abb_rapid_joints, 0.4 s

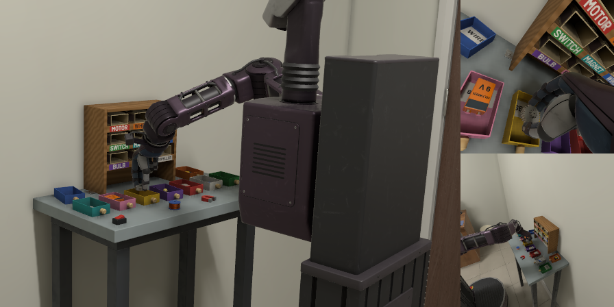R joints 108 31 -119 103 62 -73 103, 559 -121 892, 0 0 -100, 91 -42 0, 23, tips 12 20 104, 20 55 106, 6 56 105, -8 36 47, -18 35 43. Torso joints 579. Base. Camera -572 975 1297, 61 -77 -20, -78 -63 5
MoveAbsJ [108.0,31.5,-119.0,102.9,62.5,-72.8,103.4], vmax, fine, tool0;
g_MoveTo 23.0;
Set_thumb [12.5,19.9,104.4];
Set_index [20.1,55.4,105.9];
Set_middle [5.6,55.6,105.0];
Set_ring [-8.3,35.5,47.4];
Set_little [-18.3,34.5,43.1];
Set_torso [578.6];
Set_base [0.0,0.0,0.0];

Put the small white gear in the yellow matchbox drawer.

MoveAbsJ [107.5,31.6,-119.0,102.8,62.1,-72.3,103.1], vmax, fine, tool0;
g_MoveTo 8.2;
Set_thumb [13.5,28.9,102.6];
Set_index [19.3,50.3,104.3];
Set_middle [5.5,51.9,103.7];
Set_ring [-8.4,34.8,47.8];
Set_little [-18.0,34.5,43.1];
Set_base [0.0,0.2,0.0];
